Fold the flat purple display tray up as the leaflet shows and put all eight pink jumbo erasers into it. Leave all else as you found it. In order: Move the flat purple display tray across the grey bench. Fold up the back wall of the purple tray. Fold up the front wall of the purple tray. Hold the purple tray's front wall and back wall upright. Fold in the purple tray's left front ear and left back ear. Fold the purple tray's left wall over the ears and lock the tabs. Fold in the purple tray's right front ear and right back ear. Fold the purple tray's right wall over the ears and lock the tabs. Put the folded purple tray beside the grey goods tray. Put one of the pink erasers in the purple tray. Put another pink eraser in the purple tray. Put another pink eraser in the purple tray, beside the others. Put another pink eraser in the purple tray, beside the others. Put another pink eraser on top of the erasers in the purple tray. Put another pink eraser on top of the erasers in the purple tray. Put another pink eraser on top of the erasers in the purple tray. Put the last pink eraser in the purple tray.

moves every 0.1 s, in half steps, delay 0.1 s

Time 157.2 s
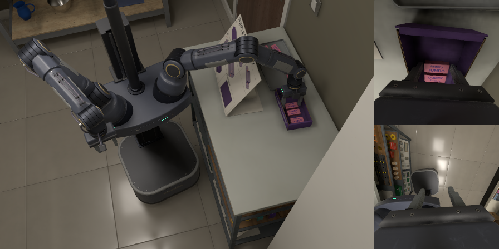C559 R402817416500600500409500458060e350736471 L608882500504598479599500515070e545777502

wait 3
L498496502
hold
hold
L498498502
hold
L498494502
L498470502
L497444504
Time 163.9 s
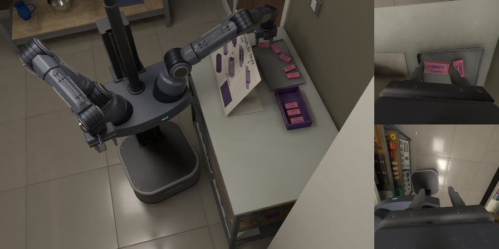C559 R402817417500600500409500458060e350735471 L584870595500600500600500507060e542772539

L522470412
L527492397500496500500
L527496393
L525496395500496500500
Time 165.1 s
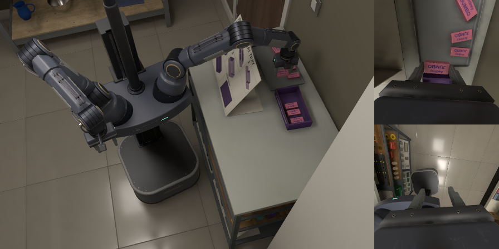C559 R402817416500600500409500458060e350735471 L601864532500600500599500513060e539765507

L524502401500498500500
L519522418498498500500
L512546445
L507562473
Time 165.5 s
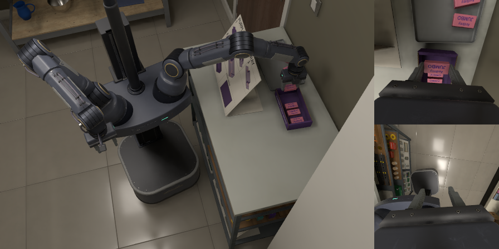C559 R402817416500600500409500458060e350735471 L606868512500600500599500515060e541771499

L501568492
L498556502
L497540504500500498510
L498516502
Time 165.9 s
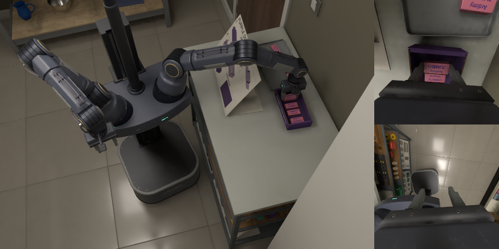C559 R402817416500600500409500458060e350735471 L607881510500600499599500515060e544778498

hold
hold
hold
hold
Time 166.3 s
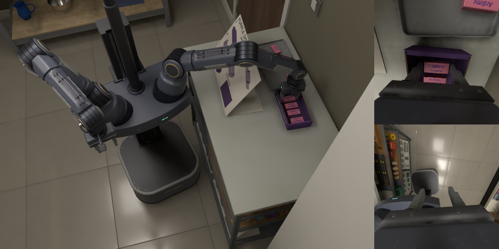C559 R402817416500600500409500458060e350735471 L607882510501600500599500515070e544778498

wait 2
L498472502
L498444502500500500465
L500424510502506500500
L502422523502516500500
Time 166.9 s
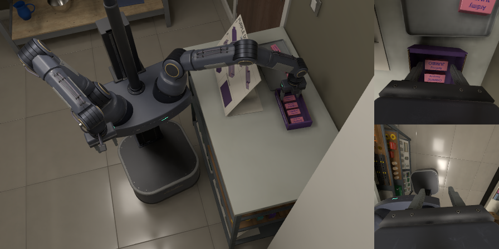C559 R402817416500600500409500458060e350735471 L607875510500600500599500514070e542772498

L504446535504526499500
L506474544505532497500
L509490550507536497500
L511494553507538497500
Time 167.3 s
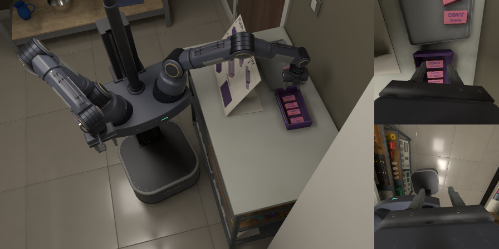C559 R402817416500600500409500458060e350735471 L609865518502600503600498495039e541769503

L509496552507538497500
L509496550505538497500
L509494550505538495500
L509494552507538495500
